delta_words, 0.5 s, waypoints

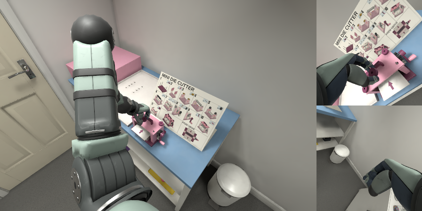R 514 514 -217, -1 100 0, 55 1 83, 0, tips 18 37 68, 15 38 104, 5 37 62, -9 34 56. L -74 586 476, -1 100 1, -60 0 -80, 19, tips 13 -21 105, 20 -53 106, 5 -52 106, -9 -36 47. Base. Head 54 46. Camera 756, 0 72 70, 100 0 0

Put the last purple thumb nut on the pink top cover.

R left 1 up 1 away 1 tipaway 0t501500500i499501500m500500500r500500500 L left 1 away 1 tipaway 0 close 15t501486497i499507498m500506498r500500500 B522462510 E500500
